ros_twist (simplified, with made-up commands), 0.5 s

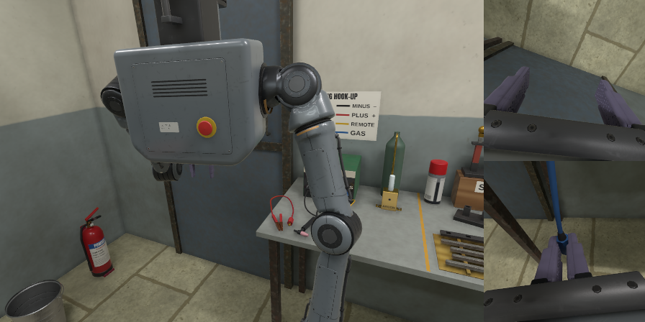R 137 -321 570, 88 7 -47, 8 -100 0, 13. L 568 299 823, 0 0 -100, 0 100 0, 94. Base. Camera -659 -318 1379, 89 29 -34, 29 -96 -6

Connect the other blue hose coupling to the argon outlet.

right_twist: {linear: {x: -0.015, y: 0.002, z: 0.066}, angular: {x: -0.01, y: 0.09, z: -0.01}}
right_gripper: {position: 0.000}
left_twist: {linear: {x: 0.000, y: 0.000, z: 0.000}, angular: {x: 0.00, y: 0.00, z: 0.00}}
left_gripper: {position: 0.094}
cmd_vel: {linear: {x: 0.000, y: 0.000}, angular: {z: 0.000}}
